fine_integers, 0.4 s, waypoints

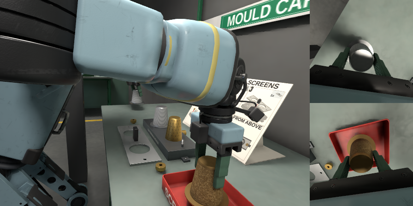R 415 -462 89, 0 0 -100, 1 -100 0, 60. L 450 385 107, 33 12 -94, 35 -94 0, 61. Base. Camera 187 -752 318, 31 92 -23, 95 -31 4
41488,-46180,8922,-31385,-90,17,5954,45013,38486,10741,-29842,-5398,-5343,6051,0,0,0

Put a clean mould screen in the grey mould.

41473,-46253,6731,-31369,-81,-28,5359,45243,32970,16975,-30277,-3830,-5417,5261,-12,19,-1
